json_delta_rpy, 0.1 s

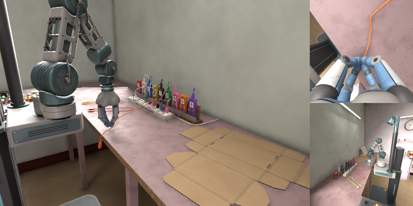R 285 -58 37, 0 0 -100, 29 -96 0, 2, tips 0 -10 159, 11 0 159, 0 11 159, -11 0 159. Base. Camera -42 -921 416, 54 79 -30, 83 -56 1

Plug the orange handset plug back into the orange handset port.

{"arm": {"position": {"x": 0.0, "y": 0.0, "z": -3.0}, "grip": 0.00, "thumb": {"thumb_x": 0.0, "thumb_y": -1.2, "thumb_z": 0.1}}}
